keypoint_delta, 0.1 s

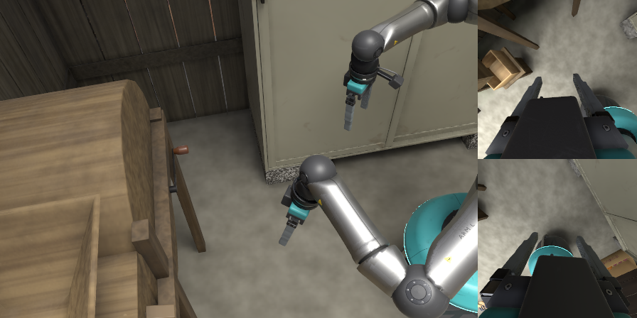R 226 912 827, 0 100 0, 59 0 80, 80. L 29 939 516, -24 97 3, 42 7 91, 64. Camera 1573, -7 79 61, 100 9 0

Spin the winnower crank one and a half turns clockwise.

R500500500 L480477531467493500485492503
